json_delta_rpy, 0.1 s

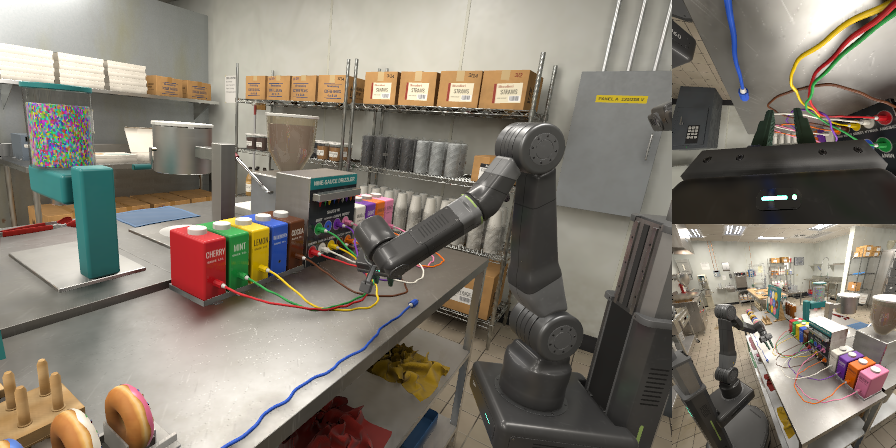R 444 -90 80, -17 -69 -71, 97 -25 1, 27. Base. Camera 508 891 471, 7 -97 -25, -99 -9 7

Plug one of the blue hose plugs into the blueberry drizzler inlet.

{"arm": {"position": {"x": -20.9, "y": -5.4, "z": -0.3}, "rotation": {"roll": 0.1, "pitch": 0.2, "yaw": -3.9}}}
